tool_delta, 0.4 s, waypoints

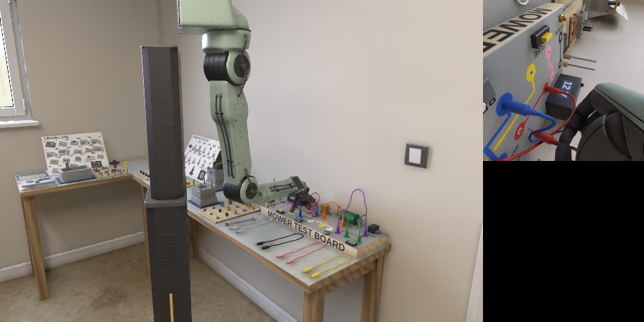R 338 572 1584, 78 49 39, -44 0 90, 0, tips 23 47 129, 25 62 131, 8 55 73, -13 53 66. Base. Camera 671, 0 23 97, 100 0 0

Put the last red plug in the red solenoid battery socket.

R501496504500500500500t501512493i503488493m500499502r500499501 B500500500
